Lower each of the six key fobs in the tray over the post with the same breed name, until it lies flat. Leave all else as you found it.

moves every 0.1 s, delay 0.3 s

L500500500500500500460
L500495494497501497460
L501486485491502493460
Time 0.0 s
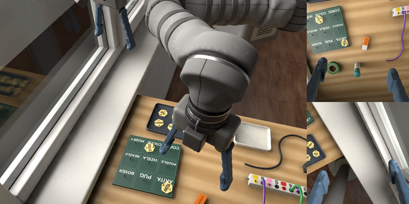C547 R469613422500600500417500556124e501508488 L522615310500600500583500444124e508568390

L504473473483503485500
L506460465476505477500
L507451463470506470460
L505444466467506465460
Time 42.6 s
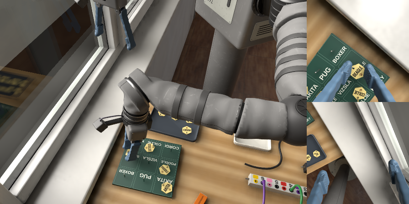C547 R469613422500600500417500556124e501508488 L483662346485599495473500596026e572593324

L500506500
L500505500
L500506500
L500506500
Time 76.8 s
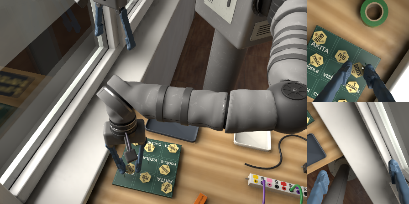C547 R469613422500600500417500556124e501508488 L484660331503599485401501490026e564585325

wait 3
L499501502
L498502503
L498503502
L499503501
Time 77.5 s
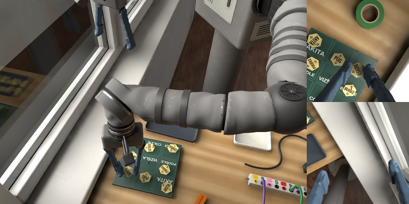C547 R469613422500600500417500556124e501508488 L483661330502599485400500491026e564586325

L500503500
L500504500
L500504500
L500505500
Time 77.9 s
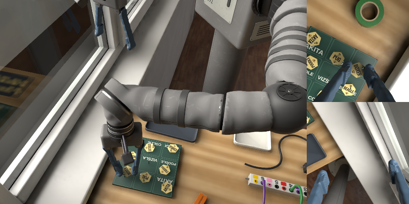C547 R469613422500600500417500556124e501508488 L483662330502599485400500491026e563587326

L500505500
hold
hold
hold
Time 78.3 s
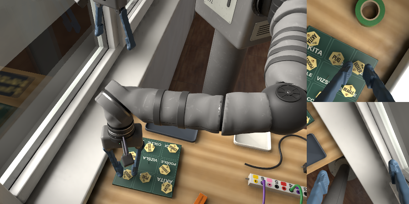C547 R469613422500600500417500556124e501508488 L483663331502599485400500491022e563587326

L500500500500500500512
L500498500
L500490500
L500479501499498500516
L499470503495494500500
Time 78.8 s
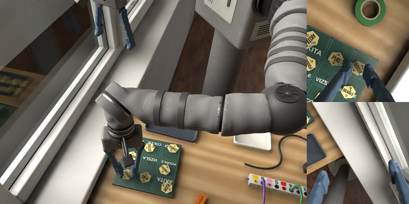C547 R469613422500600500417500556124e501508488 L483664331502599485400500491022e563588326

L498466506491490499506
L497468508488486498500
L496472509487485497506
L496475509487484496500
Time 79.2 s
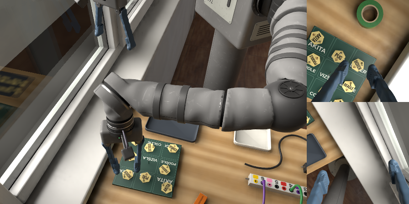C547 R469613422500600500417500556124e501508488 L482657331502598482401500487044e563585326

L496476509487484495506
L497476508487483494500
L497476508488484494500
L497480507489487495500
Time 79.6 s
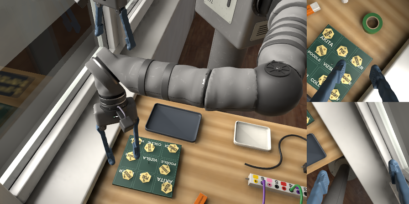C547 R469613422500600500417500556124e501508488 L481647334510594468405500470056e555577329

L497484506492490496500
L498491504495494498500
L499496501498497499503
L500499500
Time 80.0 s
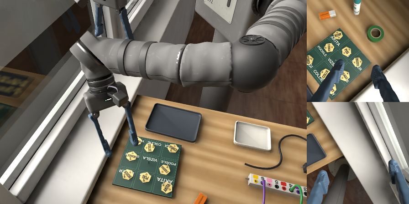C547 R469613422500600500417500556124e501508488 L480640337522588458412500453057e544568336

hold
hold
hold
hold
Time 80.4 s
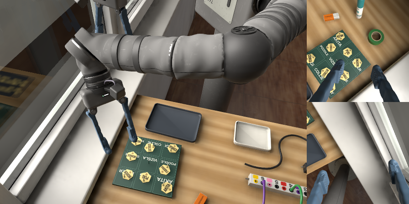C547 R469613422500600500417500556124e501508488 L480638337525587457414500450059e541566339

hold
hold
hold
hold
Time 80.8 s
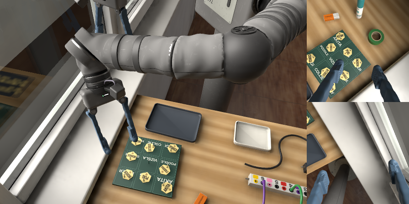C547 R469613422500600500417500556124e501508488 L480638337525587457414500450060e541566339

hold
hold
hold
hold
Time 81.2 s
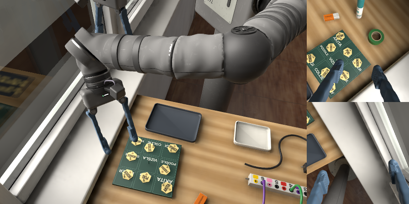C547 R469613422500600500417500556124e501508488 L480638337525587457414500450060e541566339

done
